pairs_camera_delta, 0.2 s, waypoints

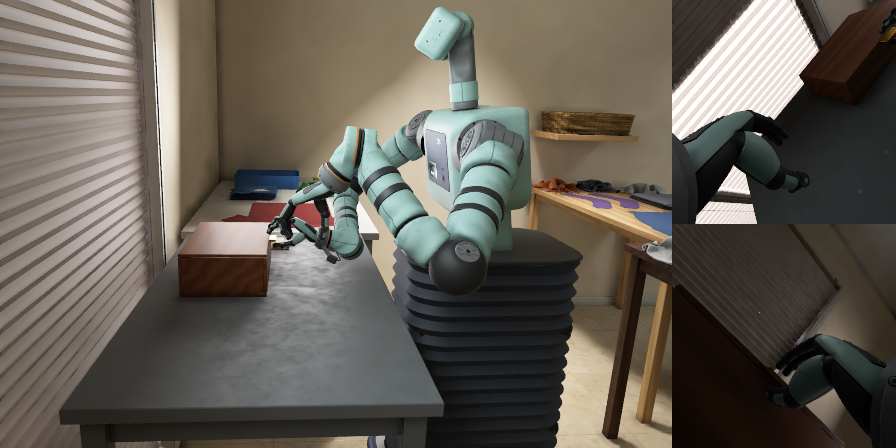R -165 36 1410, -93 37 1, -37 -90 -25, 27, tips 13 19 104, 18 59 105, 3 59 105. L -59 19 1049, -4 95 30, 99 7 -9, 52, tips 13 -7 104, 18 -72 105, 4 -72 105. Base. Camera 478, 3 -97 -24

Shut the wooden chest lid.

R: position x=+0 y=+0 z=+1 rotation rx=+0.3 ry=-0.2 rz=+0.6 grip=+1 thumb thumb_x=+0 thumb_y=-1 thumb_z=+1 index index_x=+0 index_y=+1 index_z=+0 middle middle_x=+0 middle_y=+1 middle_z=+0 | L: position x=+0 y=+0 z=+0 rotation rx=+0.7 ry=+0.0 rz=-0.2 grip=+1 thumb thumb_x=+0 thumb_y=+0 thumb_z=+0 index index_x=+0 index_y=+0 index_z=+0 middle middle_x=+0 middle_y=+0 middle_z=+0 | base forward=+0 left=+0 turn_left=+0.0
